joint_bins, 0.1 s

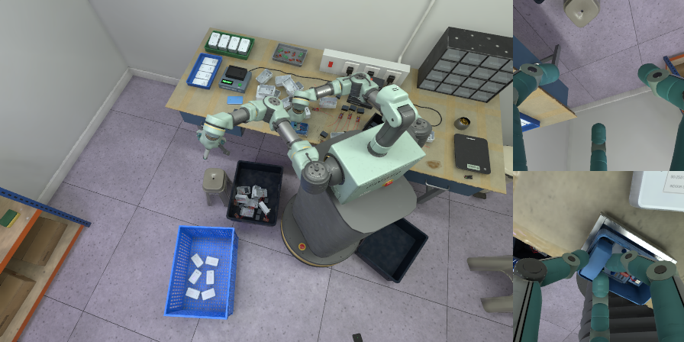R joints 76 8 -90 93 -142 106 0, 471 43 59, 8 2 -100, -61 -79 -7, 18, tips 0 -20 147, 13 10 145, -12 10 145. L joints 82 -4 68 113 -23 -132 -89, 425 521 246, 27 21 -94, -80 60 -9, 88, tips 0 52 147, 45 -26 147, -45 -26 147. Torso joints 356. Base. Camera -213 543 1275, 39 -15 -91, -41 -91 -2

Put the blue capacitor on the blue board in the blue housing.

128 128 128 128 128 128 128 32 128 126 128 130 129 128 126 129 128 128 128 128 128 128 128 128 159 128 128 128 128 128 128 128 128 128 128 128 128 128
